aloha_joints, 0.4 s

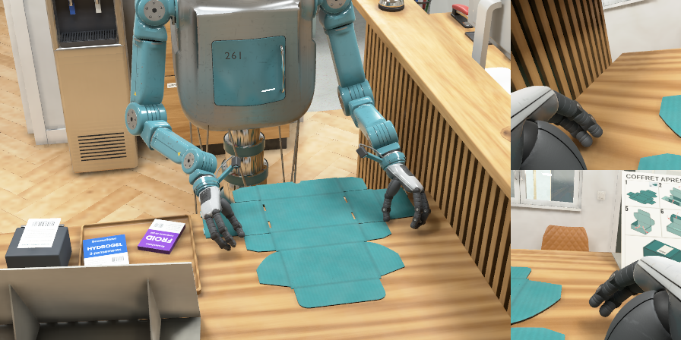R joints 14 12 -27 92 -19 -33 81, 566 -110 825, 49 49 -72, 85 -45 28, 60, tips 15 9 125, 21 84 125, 4 84 125. L joints 11 13 -3 96 -4 -49 61, 563 301 821, 45 -29 -85, -72 -68 -15, 60, tips 15 -9 124, 21 -84 125, 4 -84 125. Torso joints 330. Base. Camera 2038 -297 1913, -84 14 -52, 17 99 -1
[0.200, 0.231, -0.045, 1.678, -0.075, -0.855, 1.059, 0.63, 0.015, -0.009, 0.124, 0.021, -0.084, 0.125, 0.004, -0.084, 0.125, 0.248, 0.204, -0.468, 1.600, -0.330, -0.577, 1.408, 0.63, 0.015, 0.009, 0.125, 0.021, 0.084, 0.125, 0.004, 0.084, 0.125, 0.330, 0.000, 0.000, 0.000]

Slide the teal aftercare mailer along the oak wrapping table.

[0.195, 0.246, -0.041, 1.774, -0.055, -0.947, 1.048, 0.64, 0.014, -0.008, 0.125, 0.021, -0.085, 0.125, 0.004, -0.084, 0.125, 0.243, 0.239, -0.483, 1.711, -0.286, -0.672, 1.385, 0.51, 0.014, 0.017, 0.124, 0.021, 0.076, 0.125, 0.004, 0.076, 0.125, 0.330, 0.000, 0.000, 0.000]
